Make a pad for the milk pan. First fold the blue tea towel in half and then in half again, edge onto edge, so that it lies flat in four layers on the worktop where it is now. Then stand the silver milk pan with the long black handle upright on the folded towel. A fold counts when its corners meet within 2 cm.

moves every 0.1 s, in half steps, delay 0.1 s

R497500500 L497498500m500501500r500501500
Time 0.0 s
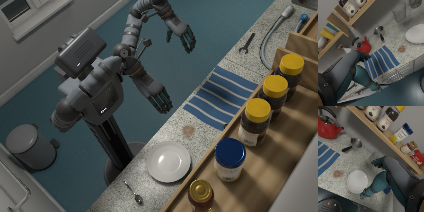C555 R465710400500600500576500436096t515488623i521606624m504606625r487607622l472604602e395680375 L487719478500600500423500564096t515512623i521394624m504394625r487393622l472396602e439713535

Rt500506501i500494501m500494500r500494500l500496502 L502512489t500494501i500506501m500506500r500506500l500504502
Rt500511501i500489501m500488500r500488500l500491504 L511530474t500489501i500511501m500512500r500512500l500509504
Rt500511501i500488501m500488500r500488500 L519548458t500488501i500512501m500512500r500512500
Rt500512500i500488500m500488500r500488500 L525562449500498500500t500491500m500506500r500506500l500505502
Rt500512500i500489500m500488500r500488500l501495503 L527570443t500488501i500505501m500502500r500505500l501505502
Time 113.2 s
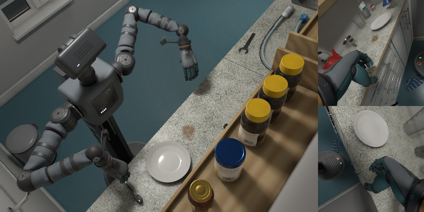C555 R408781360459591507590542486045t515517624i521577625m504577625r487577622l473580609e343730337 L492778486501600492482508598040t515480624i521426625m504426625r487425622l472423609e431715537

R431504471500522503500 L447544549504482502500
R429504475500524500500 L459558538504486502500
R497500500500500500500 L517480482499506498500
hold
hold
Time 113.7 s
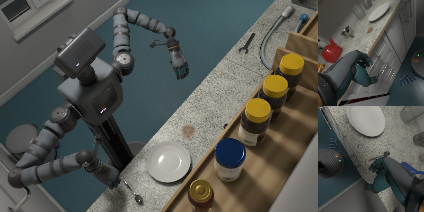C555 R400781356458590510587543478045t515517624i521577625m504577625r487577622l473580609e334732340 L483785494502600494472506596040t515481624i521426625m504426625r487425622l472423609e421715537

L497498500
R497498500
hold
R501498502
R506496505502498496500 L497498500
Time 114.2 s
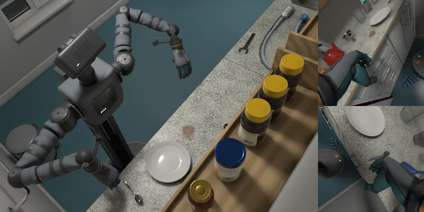C555 R400781356458590511587543478045t515517624i521577625m504577625r487577622l473580609e334732340 L485783492501600494474506596040t515480624i521426625m504426625r487425622l472423609e422715537

R510492510505494494500
R512488513508494491500 L499500498
R519482518509492488500e503506498
R523478521509490486500e505510496 Le502496499
R499500498500500500500
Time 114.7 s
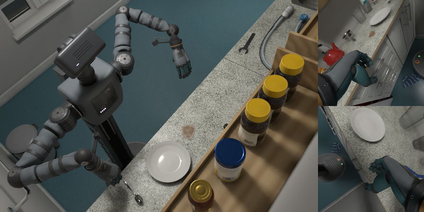C555 R402779359462592513590540482045t515517624i521577625m504577625r487577622l473580609e334731340 L485782493502600494474506596040t515480624i521426625m504426625r487425622l472423609e422715537

hold
hold
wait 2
R499496498
R499490498
R500486497
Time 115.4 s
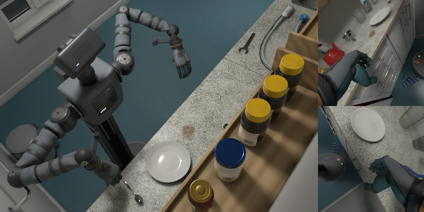C555 R402779359462592513590540482045t515517624i521577625m504577625r487577622l473580609e334731340 L485783493502600494474506596040t515480624i521426625m504426625r487425622l472423609e422714537

R503486498
R503492498
R503504498
R512508506499496498500
R522506516499492498500 L497498500
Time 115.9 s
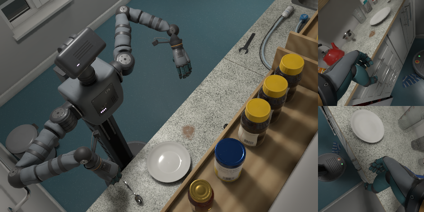C555 R403777359462592513590540482045t515517624i521577625m504577625r487577622l473580609e335731340 L485783493502600494474506596040t515480624i521426625m504426625r487425622l472423609e422714537

R530504520499490498500
R533502525498488497500
R535502527498488497500
R533504525498488497500
R532504523498488497500
